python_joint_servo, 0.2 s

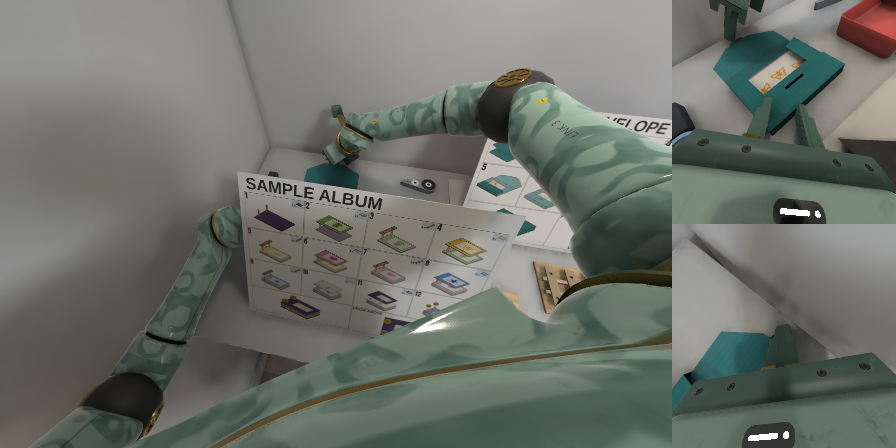R joints 87 29 -116 67 -128 36 35, 672 -225 16, 56 8 -82, 29 -95 10, 0. L joints 30 7 -40 87 -145 60 -74, 499 -74 26, 30 -78 -55, -95 -17 -27, 33. Torso joints 321. Base. Camera 135 -25 543, 50 -19 -85, -36 -93 0
right.servo_j([1.526, 0.514, -2.026, 1.169, -2.241, 0.635, 0.604])
right.gripper.move(0.000)
left.servo_j([0.525, 0.127, -0.695, 1.511, -2.527, 1.048, -1.285])
left.gripper.move(0.033)
torso.move(0.321)
base.move(0.000, 0.000, 0.000)

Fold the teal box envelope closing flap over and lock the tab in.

right.servo_j([1.552, 0.522, -2.043, 1.201, -2.234, 0.646, 0.613])
left.servo_j([0.533, 0.121, -0.702, 1.480, -2.534, 1.060, -1.278])
left.gripper.move(0.032)
torso.move(0.320)
